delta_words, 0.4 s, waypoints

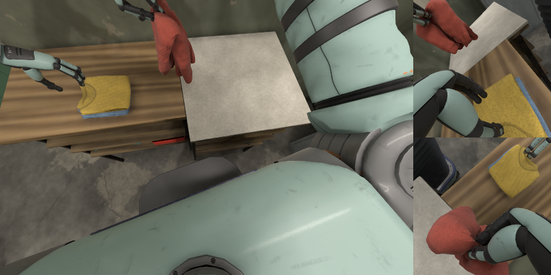R -99 220 359, 75 65 14, -63 76 -12, 0, tips 13 30 106, 18 42 105, 4 42 105. L -366 347 258, 0 100 -1, -91 0 -42, 44, tips 13 -11 105, 18 -68 106, 4 -68 105. Base. Head -20 63. Camera 475, 6 95 30, 100 -6 0

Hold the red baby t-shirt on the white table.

R left 1 down 1 away 1 tipaway 0t504530486i498481490m501492496 L right 0 tipaway 0 close 1t500501500i500500500m500499500 B492425499
